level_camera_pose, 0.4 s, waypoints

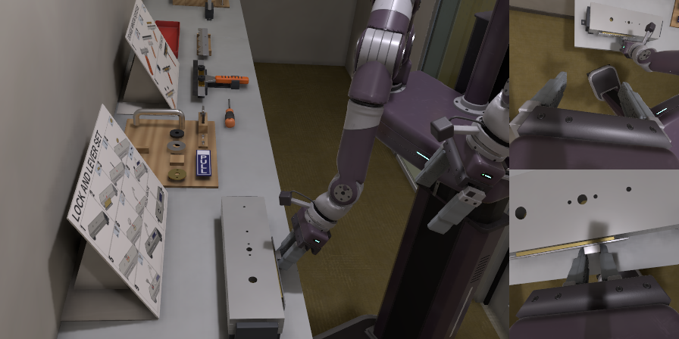R 134 832 883, -48 87 -6, -10 1 99, 24. L 326 499 683, -33 93 13, 3 -13 99, 94. Base. Camera 879, 5 56 83, 100 -8 0
R534708471452587494490501599024 L581625421467593513503487599094 B500500500

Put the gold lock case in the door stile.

R532708471450586493489502599000 L582625421467593513504487599094
